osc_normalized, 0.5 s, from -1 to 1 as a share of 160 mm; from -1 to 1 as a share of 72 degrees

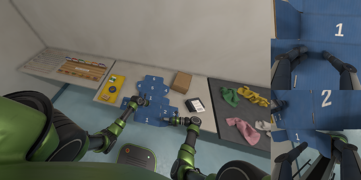R 419 -156 842, 5 58 -81, 3 -82 -58, 44, tips 0 -31 146, 12 31 146, -12 30 147. L 562 56 823, 44 9 -89, 4 -100 -8, 42, tips 0 29 145, 12 -30 147, -12 -31 147. Base. Head 15 55. Camera 99 18 1698, 56 15 -82, 26 -97 0

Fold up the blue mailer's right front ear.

[-0.018, 0.412, 0.041, -0.080, 0.000, 0.001, 0.32, 0.000, 0.000, 0.000, 0.000, -0.007, 0.007, 0.000, 0.000, 0.000, 0.000, 0.002, 0.000, 0.000, 0.000, 0.000, 0.28, 0.000, 0.009, -0.004, 0.000, 0.000, 0.000, 0.000, 0.000, 0.000, 0.000, 0.000, 0.000, 0.000, 0.000]
